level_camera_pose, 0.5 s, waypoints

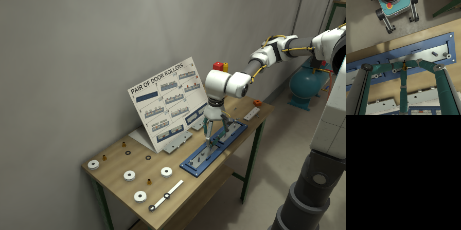R 153 742 800, 0 100 0, -100 0 -4, 7, tips 0 -7 199, 10 6 199, -9 6 199. Base. Camera 801, -1 60 80, 100 1 0
R538685450500600500400500496007t500500500i500500500m500500500 B500500500

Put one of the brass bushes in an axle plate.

R539687450500600500400500496000t500506498i489495496m510495496
